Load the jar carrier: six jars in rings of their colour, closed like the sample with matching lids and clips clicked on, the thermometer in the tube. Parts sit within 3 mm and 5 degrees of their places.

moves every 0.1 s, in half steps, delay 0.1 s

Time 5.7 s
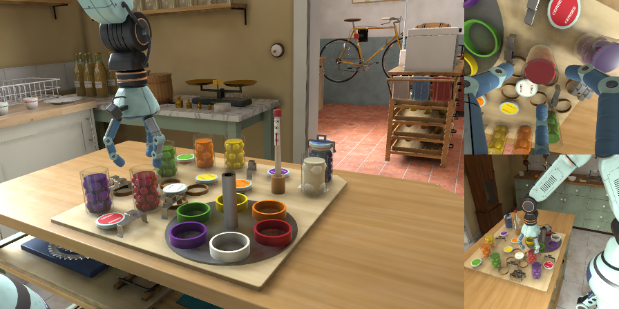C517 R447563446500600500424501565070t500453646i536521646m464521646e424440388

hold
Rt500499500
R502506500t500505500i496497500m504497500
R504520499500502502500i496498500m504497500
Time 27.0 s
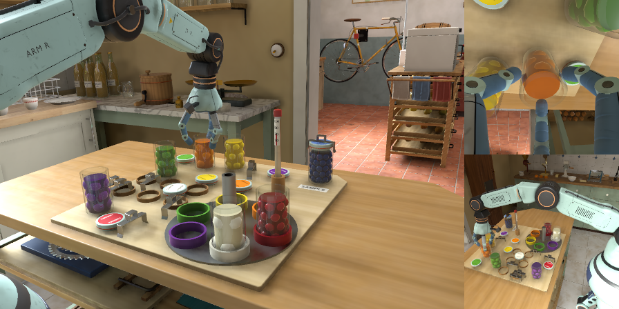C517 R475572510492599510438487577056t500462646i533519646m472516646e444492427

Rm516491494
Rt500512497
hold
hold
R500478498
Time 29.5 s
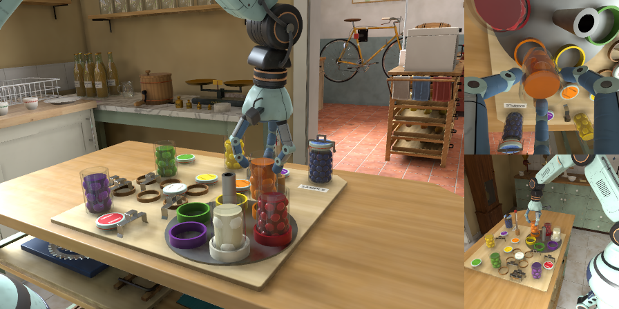C517 R511563431492599510437487577052t500464646i532517646m474515646e457453385

R504502497
hold
hold
hold
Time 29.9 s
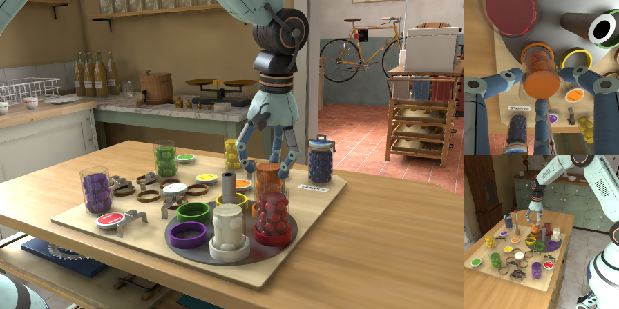C517 R513564430492599509437488577052t500464646i531518646m474515646e458454384

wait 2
R500500498
R500504498
R500508500
R500508500
R500508500
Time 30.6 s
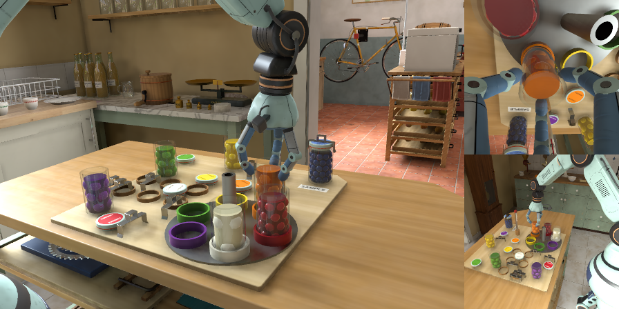C517 R513566430492599509437488577052t500464646i531518646m474515646e458454385

R500508498
R500508500
R500508500
R500506500
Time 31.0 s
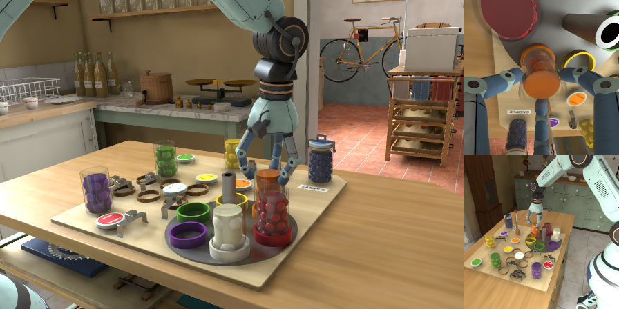C517 R513568430492599509437488577052t500464646i531518646m474515646e459455385

R500506500
R500508500
R500508498
R500508498
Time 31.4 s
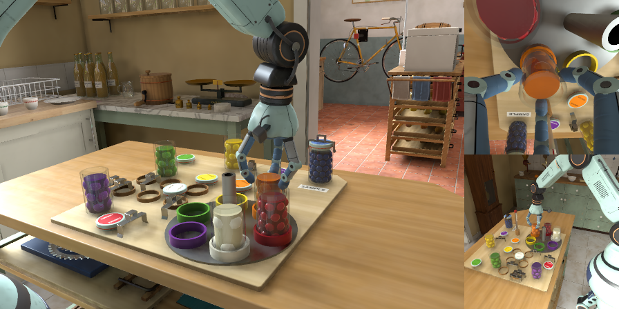C517 R513570430492599509437488577052t500464646i531518646m474515646e460456386

R500506500
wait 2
Rt500506499i492495498m508496498
Rt500499500i500500501m501500500
R500500500t500498500i502501500m498501500
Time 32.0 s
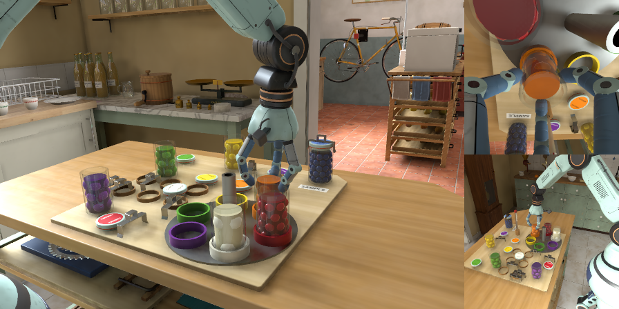C517 R513571430492599509437488577053t500464646i531518647m473515646e460456386

Rt500496500i504502500m497502500
R500498500t500490500i509505499m488507500
R500492500t500487500i510506500m485509500
R500472500t500492500i507504500m488507500
R498450500m494504500
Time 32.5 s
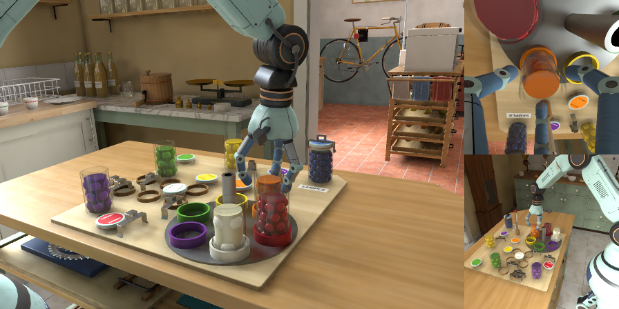C517 R513570430492599509437488577072t500454646i539522646m464521647e460456386

R496420503
R492400511
R468418543500504498500
R441450580499506496500
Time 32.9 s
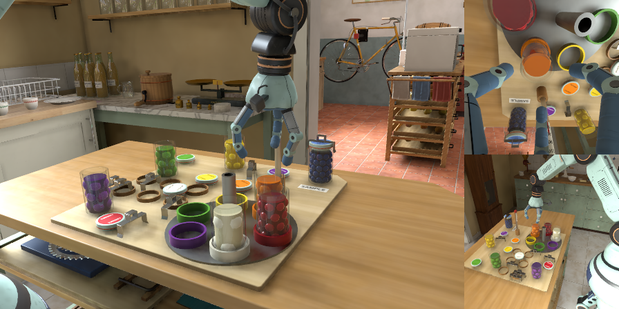C517 R512554431492599510437488577081t500451646i542524647m458524647e454450382

R428484600499506496500
R427506606501508496500
R436518613501508496500
R447520617501508496500
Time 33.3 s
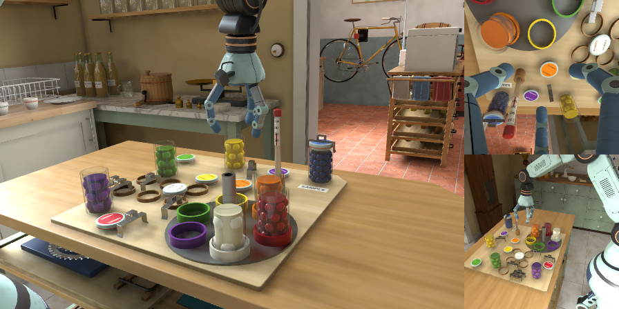C517 R498548450497600509441490580081t500451646i542524647m458524647e446448389

R466522622503508495500
R485522626503508495500
R503522627501508494500
R515522625501508494500
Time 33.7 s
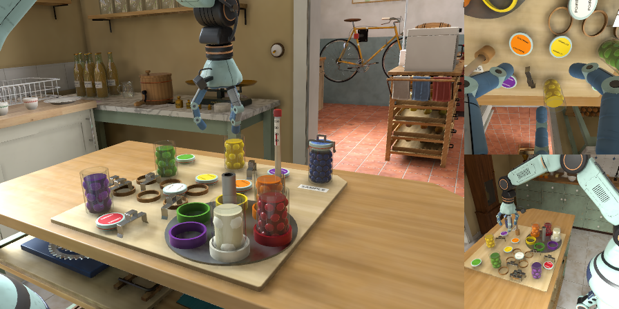C517 R490553477501600510446492584081t500451646i542524647m458524647e445459404

R519524614501506496500
R519526596503504495500
R516528566504504497500
R510526539502502498500
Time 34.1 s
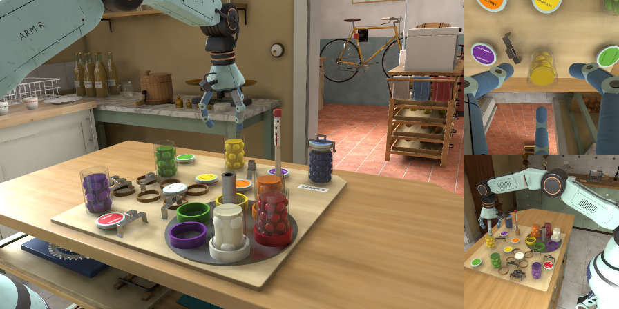C517 R493558502505599509450494586081t500451646i542524647m458524647e448483421

R507516519
hold
R502500500
hold
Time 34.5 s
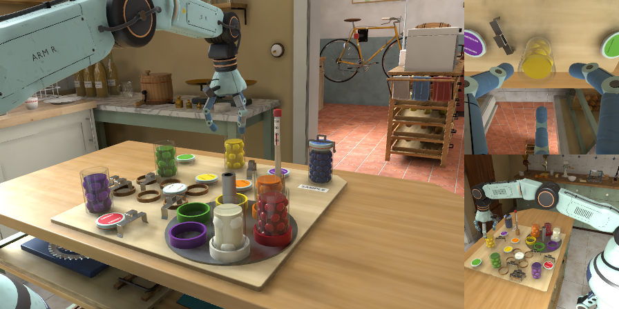C517 R495561508506599510451495587081t500451646i542524647m458524647e450494425

R502502500t500505500i496497500m504497500
R503516495
R504532489502502500500t500505500i496498500m504497500
R504536489t500505500i496498500m504498500
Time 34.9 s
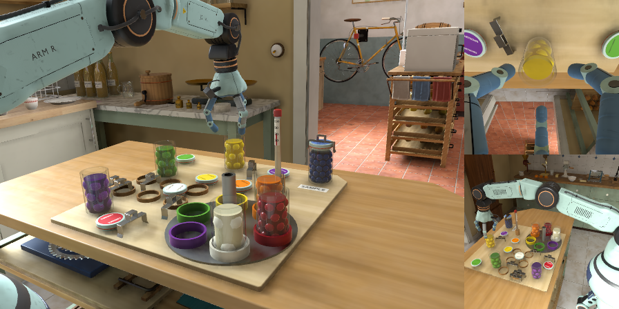C517 R495562507506599510451494587075t500455646i539522647m460523647e450494425

R503532493t500505500i496498500m505498500
R502526498i496498500
R500520500t500504500i496498500m504498500
R500512500t500504500i496498500m504497500
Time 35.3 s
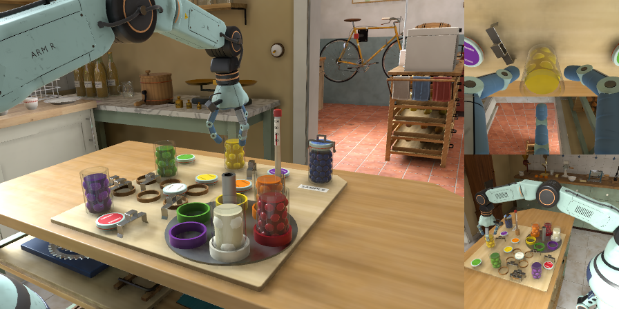C517 R496570506506599511451494587065t500460646i535520647m465520647e450492424

R500506500t500504500i496497500m504497500
R500502500t500504500i496497500m504497500
Rt500504500i499500500m505498500
Rt500499500m505498500
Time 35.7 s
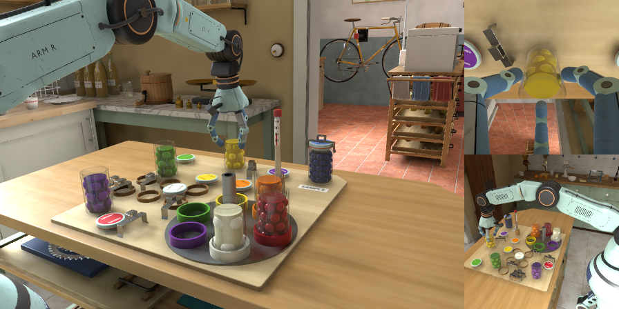C517 R496571506506599511451494587056t500464646i532518647m469518647e450493425

Rt500502500i496497499m504498499
Rt500507498i489493497m509494497
R498502500t500513496i483489494m515491494
Rt500514496i482490494m517490494
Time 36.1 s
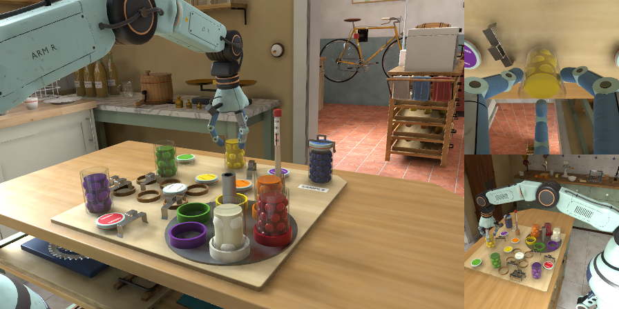C517 R496571506507599511451494587053t500465646i531518647m471517647e450493425

R500500500m517491494
R500496500
R500478500i484490494
R499454496
R499440478
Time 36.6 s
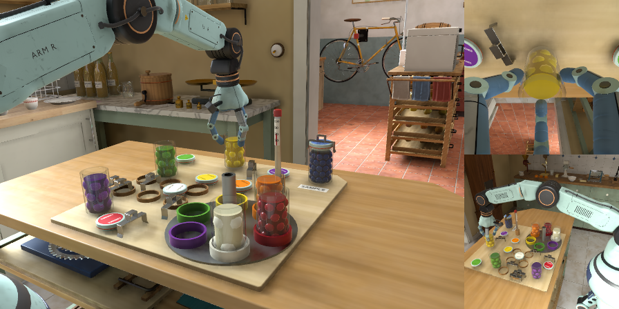C517 R496569506506599511451494587052t500466646i530517646m471516646e450493424

R499438452
R498456423
R497478403
R496492393
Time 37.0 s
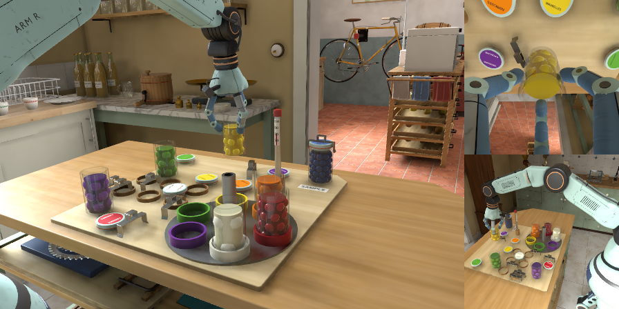C517 R496559493507599511451493587052t500466646i530517646m471516646e448475417

R496498391
R496502393
R496504395
R496506395
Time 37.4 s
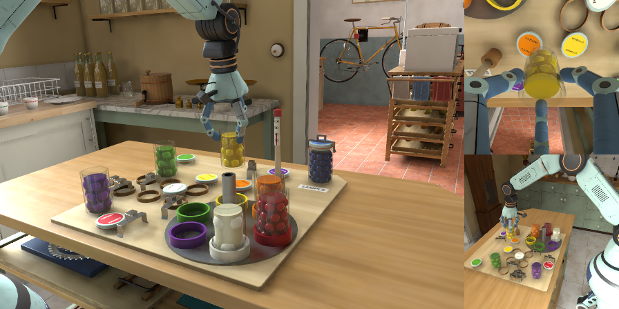C517 R495559467507599512451493587052t500466646i530517646m471516646e445455399

R496508395496500501500
R497510403
R498514419
R497516442
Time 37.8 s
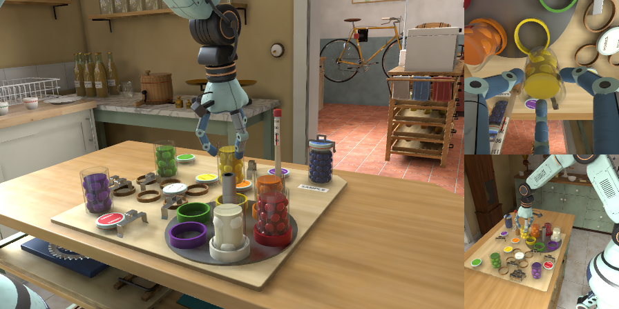C517 R494561448507599511451494587052t500466646i530517646m471516646e443448390

R497516464
R500508484
hold
R500498500
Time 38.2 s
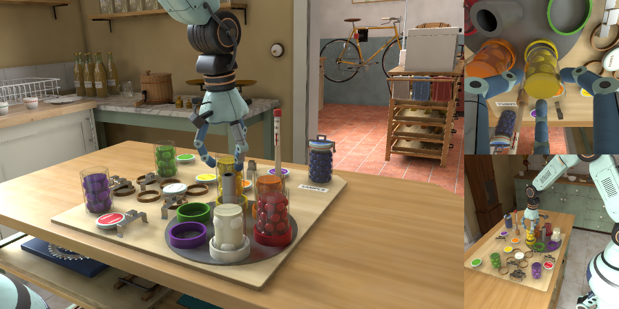C517 R494564441506599510451494587052t500466646i530517646m471516646e443446387

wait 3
R500500498
R499502496
R499504496
R500506498
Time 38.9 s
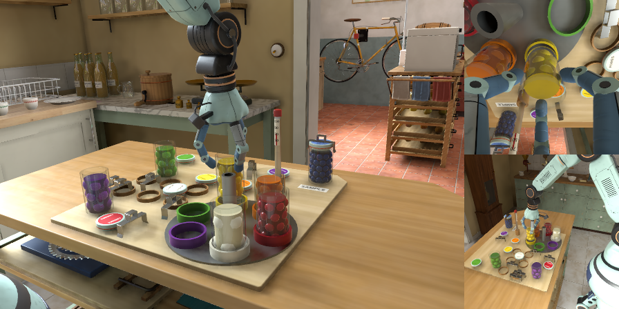C517 R494564440506599510451494587052t500466646i530517646m471516646e443446387

R500508500
R500508500
R500508498
R500508498
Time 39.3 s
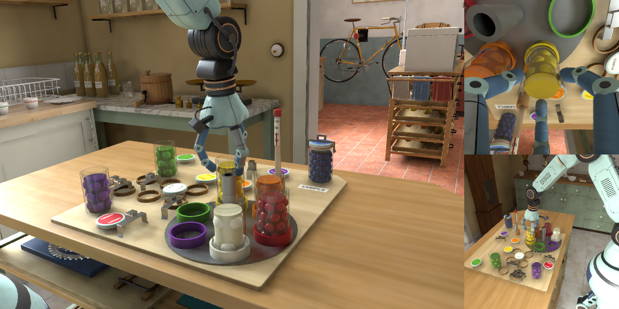C517 R494566440506599510451494587052t500466646i530517646m471516646e444447388

R500508500
R500508500
R500508500
R500508500
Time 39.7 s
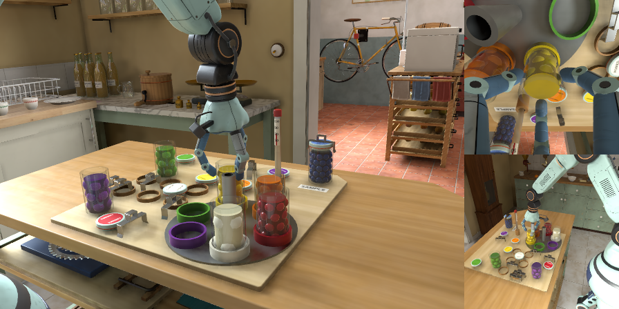C517 R494569440506599510451494587052t500466646i530517646m471516646e445448389

R498508500
R498508500
R500506500
hold
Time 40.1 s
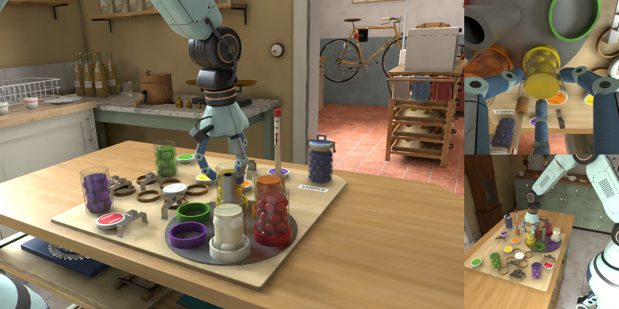C517 R494571440506599510451494587052t500466646i530517646m471516646e446449389

hold
R500504498t500510497i488493496m512493495
Rt500503499i496497499m504497499
R498502498t500499500i501500500m499501500
R498500500t500497500i503501500m498502500
R500498500t500495500i504502500m496503500
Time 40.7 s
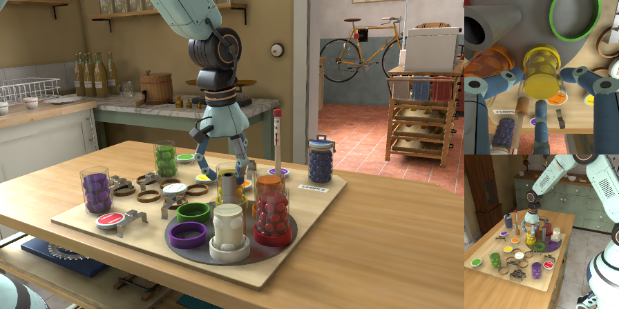C517 R494571440506599510451494587056t500464646i532518646m469517647e446449389

R500494500t500486500i512507500m487508500
R500476500t500488500i510506500m489507500
R498456502t500492500i507504500m492505500
R490434512500498500500
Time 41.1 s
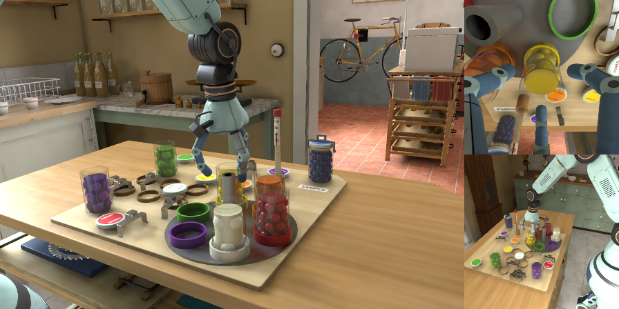C517 R493566440507599510451494587080t500452646i541524646m459524647e444447387

R478424528498496502500
R456446557496494503500
R438480584496494503500
R428498598494492503500
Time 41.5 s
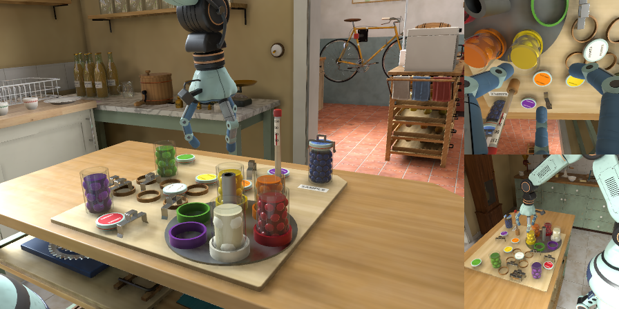C517 R486554449505599509448495586081t500451646i542524646m458524647e439444387

R428504596494492503500
R427508594497492505500
R425512594497490505500
R425514594494490503500
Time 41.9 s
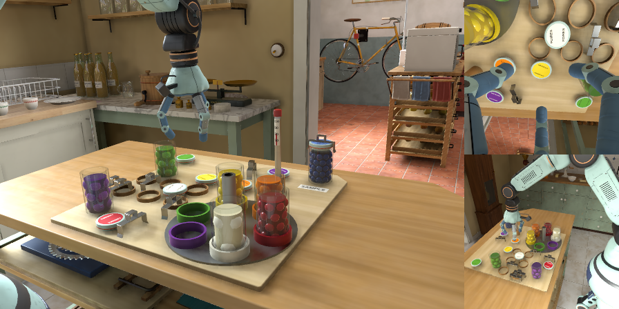C517 R470555470503600505443498582081t500451646i542524646m458524647e435450398

R429516594496492503500
R436516585496492503500
R446518571496494503500
R459520553498496502500
